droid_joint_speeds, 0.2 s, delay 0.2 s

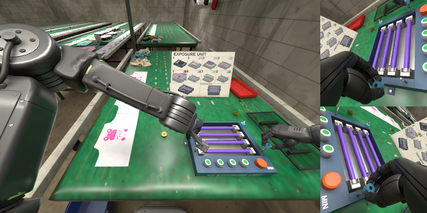R joints 97 113 -92 122 110 -64 -35, 338 -417 91, 0 0 -100, 76 65 0, 9, tips 12 30 105, 21 53 106, 5 50 105, -9 36 47, -18 35 43. L joints 119 10 -105 122 72 -53 77, 360 -118 121, 1 1 -100, -68 73 0, 10, tips 13 -25 104, 20 -47 105, 5 -48 106, -8 -35 47, -18 -35 43. Torso joints 594. Base. Head 0 42. Camera 136 -2 471, 74 0 -67, 0 -100 0

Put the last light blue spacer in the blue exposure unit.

[0.00, 0.01, 0.00, 0.00, 0.00, 0.00, -0.01, 1.00, 0.000, 0.000, 0.000, 0.000, 0.000, 0.000, 0.000, 0.000, 0.000, 0.000, 0.000, 0.000, 0.000, 0.000, 0.000, -0.03, -0.03, -0.01, 0.02, -0.06, -0.02, 0.05, 1.00, 0.000, 0.000, 0.000, 0.000, 0.000, 0.000, 0.000, 0.000, 0.000, 0.000, 0.000, 0.000, 0.000, 0.000, 0.000, 0.000, 0.000, 0.000, 0.00, 0.00, 0.00]
